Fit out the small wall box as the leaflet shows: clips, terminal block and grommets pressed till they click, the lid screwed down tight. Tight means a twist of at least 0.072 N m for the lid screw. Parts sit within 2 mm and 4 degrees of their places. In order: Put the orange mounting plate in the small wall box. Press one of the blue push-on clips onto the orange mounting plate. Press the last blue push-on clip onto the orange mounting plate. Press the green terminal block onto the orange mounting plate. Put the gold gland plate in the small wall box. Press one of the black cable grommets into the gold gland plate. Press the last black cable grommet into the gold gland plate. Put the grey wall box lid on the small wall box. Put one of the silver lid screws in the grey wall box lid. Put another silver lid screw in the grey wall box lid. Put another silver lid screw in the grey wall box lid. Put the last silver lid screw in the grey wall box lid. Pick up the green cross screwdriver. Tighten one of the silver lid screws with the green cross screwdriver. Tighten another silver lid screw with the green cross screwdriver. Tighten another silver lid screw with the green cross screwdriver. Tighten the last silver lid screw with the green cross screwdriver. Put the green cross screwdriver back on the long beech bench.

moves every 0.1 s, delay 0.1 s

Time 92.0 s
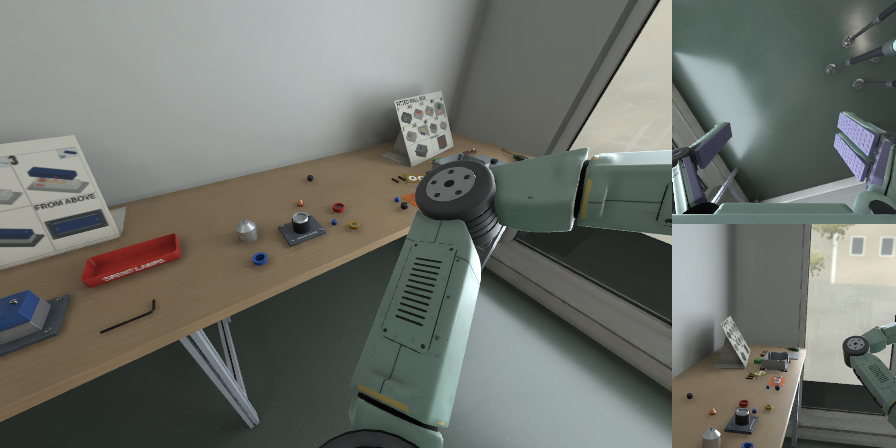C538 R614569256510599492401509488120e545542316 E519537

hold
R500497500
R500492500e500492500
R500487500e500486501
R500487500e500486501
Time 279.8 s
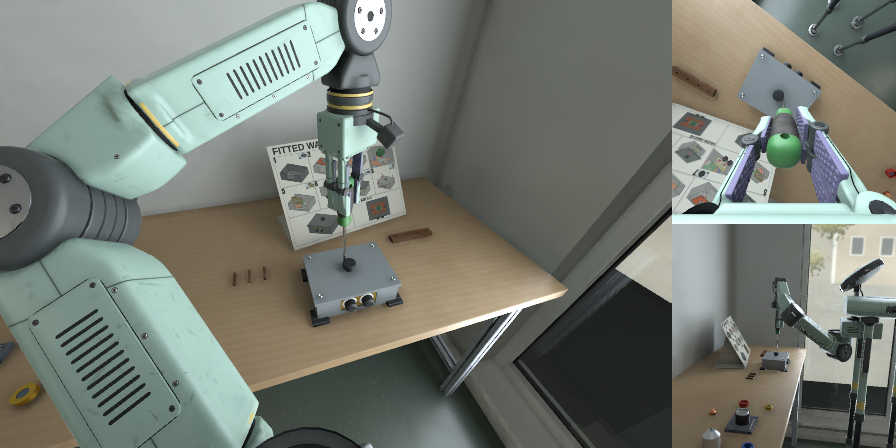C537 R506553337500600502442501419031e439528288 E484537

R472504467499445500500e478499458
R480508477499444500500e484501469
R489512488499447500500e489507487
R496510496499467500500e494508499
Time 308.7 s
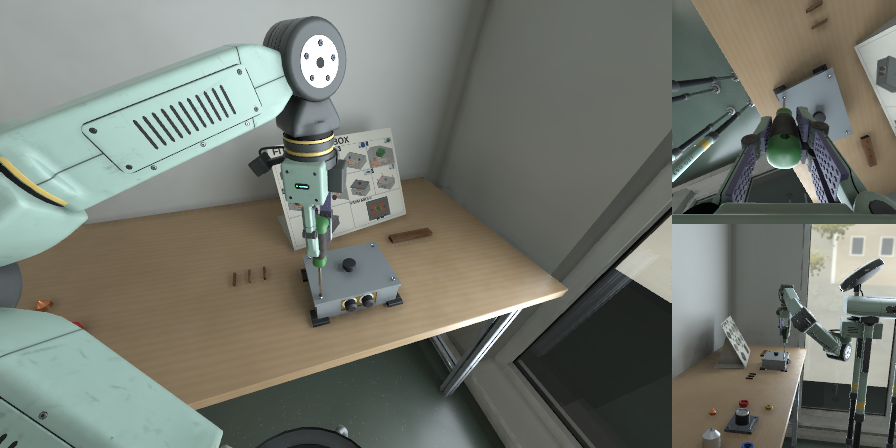C537 R494562323500600501525499597031e426532271 E484537

R500503501499559500500e497521519
R500503501500560500500e499508507
R500502501500560500500e499504503
R501503501500560500500e500502502
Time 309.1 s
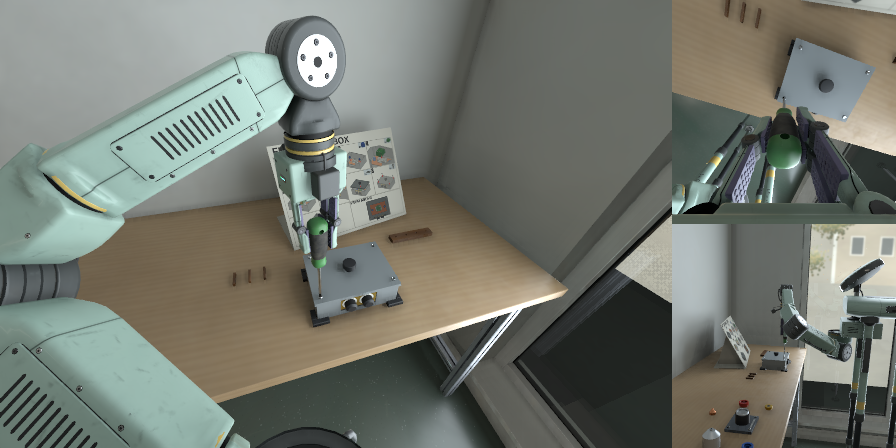C537 R495562323500600500589500545031e425539279 E484537

R501503501500561500500e500501501
R501503500500560500500e500499499
R501502500500562500500e500500499
R501502500500561500500e499502500
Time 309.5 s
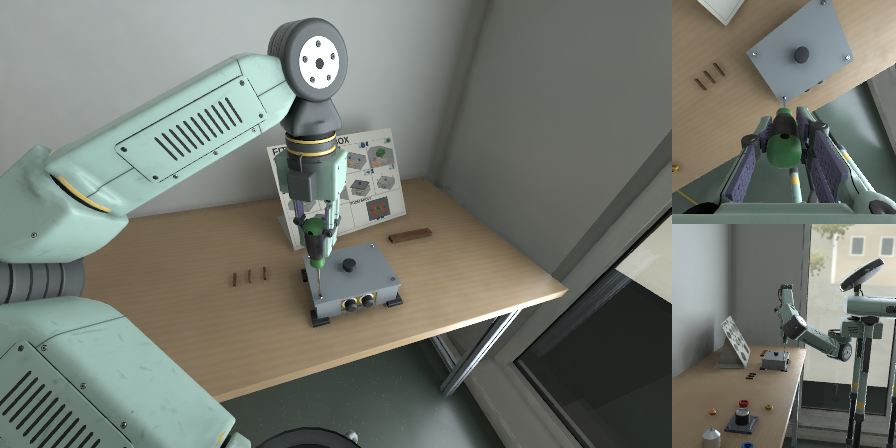C537 R495562323499600500591500459031e426540280 E484537

R501503500500561500500e499502501
R500502500500560500500e499501499
R500502500500561500500e499501499
R500502500500562500500e499502500
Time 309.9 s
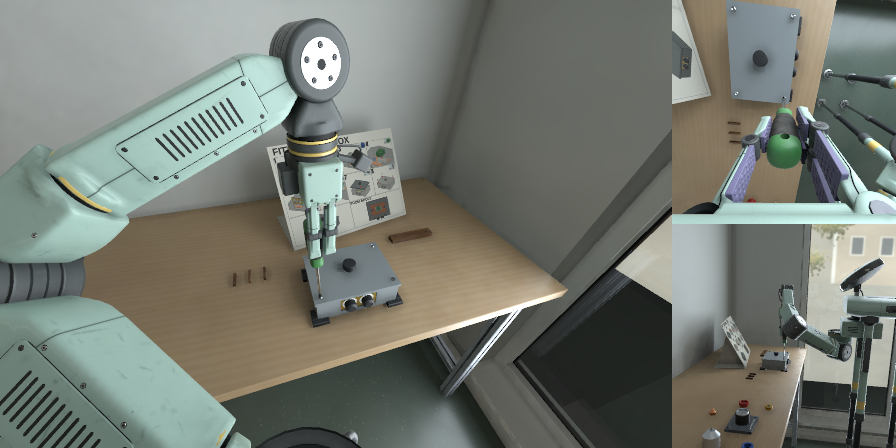C537 R495562323499600500526501403031e426540280 E484537

R501503500500561500500e499501499
R500503499500560500500e499501499
R500503499500559500500e499500498
R499503500500560500500e498502498
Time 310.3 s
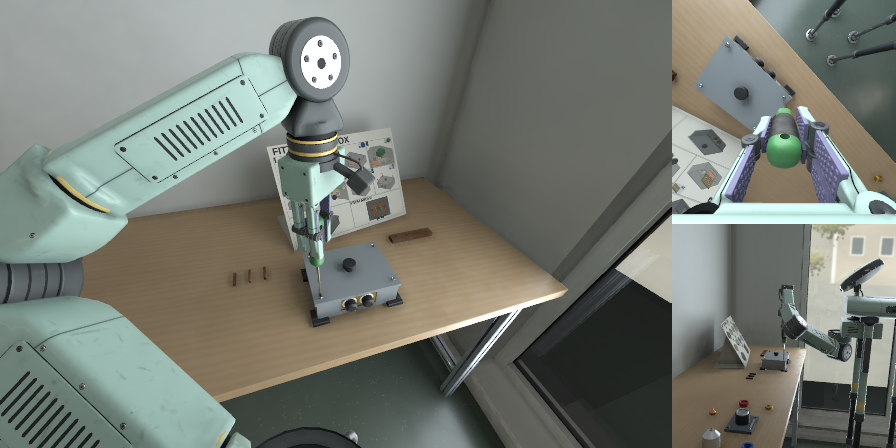C537 R495562322499600501440500420031e426540280 E484537

R499502500499560500500e499503500
R500502500499549500500e499503501
R500503500500540500500e499499497
R500503499500535500500e499497495
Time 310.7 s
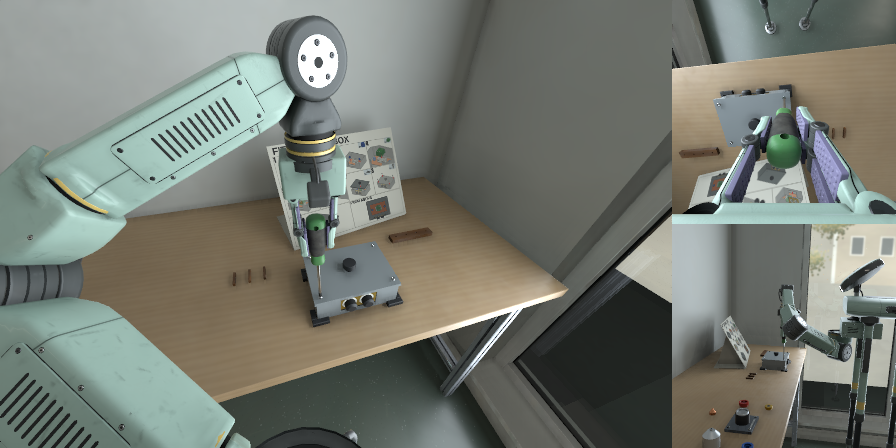C538 R495562322500600500400500490031e425540280 E484537

R500503500500533500500e499499497
R500503500499521500500
hold
hold
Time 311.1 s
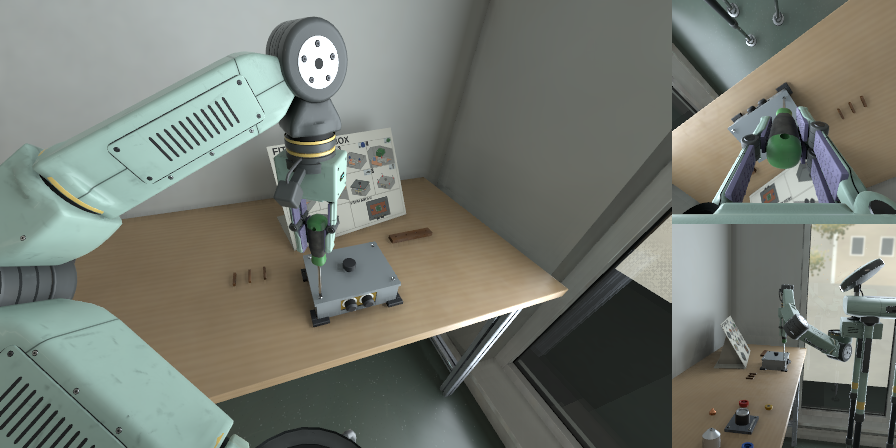C537 R495562322500600501405500532031e425539279 E484537

R500493500
R499483502500497500500
R497474513500477500500e511473491
R494475526500454500500e517461484
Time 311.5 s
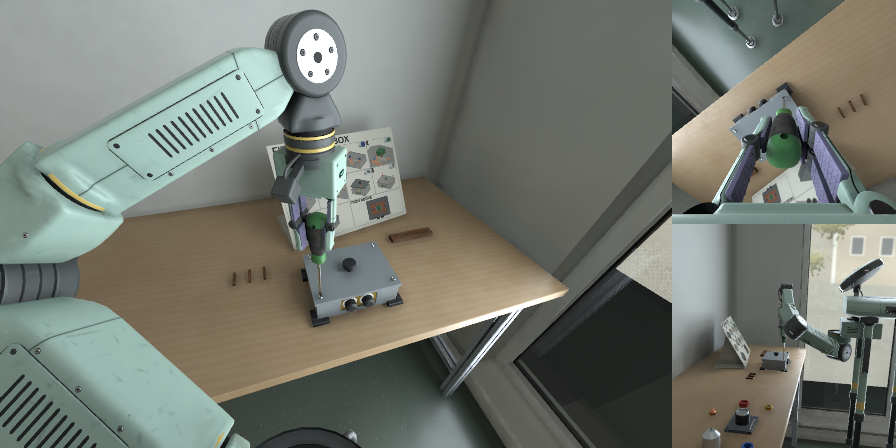C538 R495560322500600500405500531031e426538278 E484537

R490487539500442500500e517472495
R488496545501440500500e513491512
R488502545501441500500e510502521
R490505541501441501500e510502520
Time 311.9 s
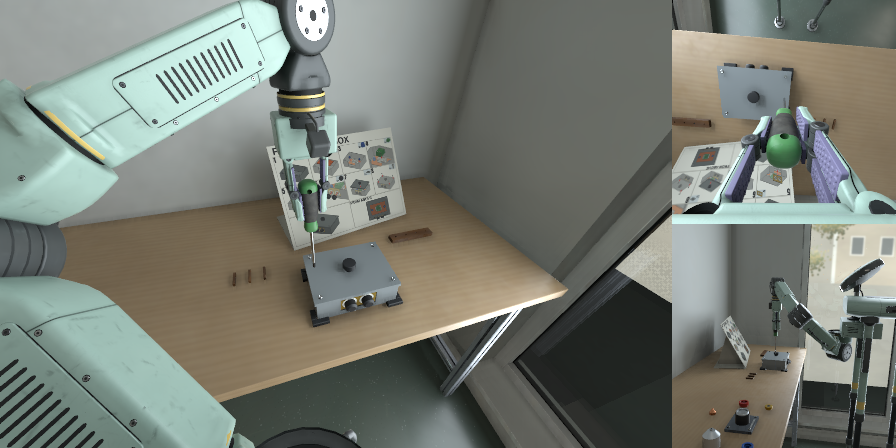C538 R491553337500600499410500456031e433527278 E484537

R493509529501440501500e505505514
R496512516501440501500e500506508
R498509506501441500500e499503501
R499503502501440500500e500500499
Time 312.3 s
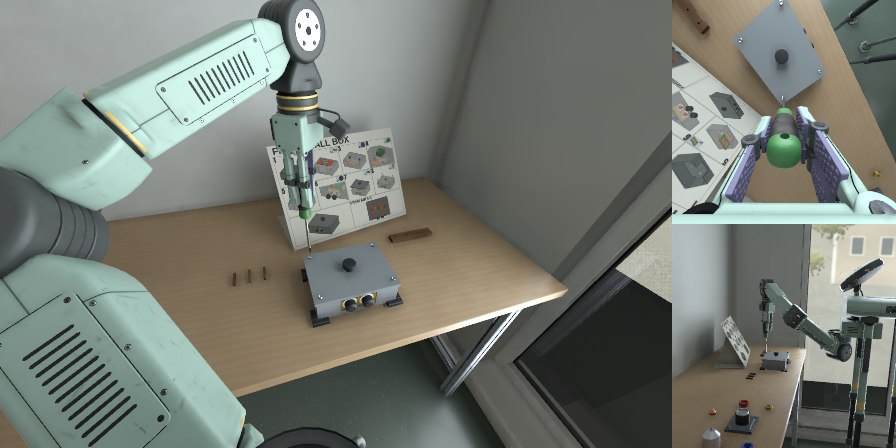C538 R488556350500600500477499403031e436529285 E484537

R500500501500441500500e500501501
R500500501500440500500e500499500
R499500500500442500500e499500500
R499499500500442500500e499502501
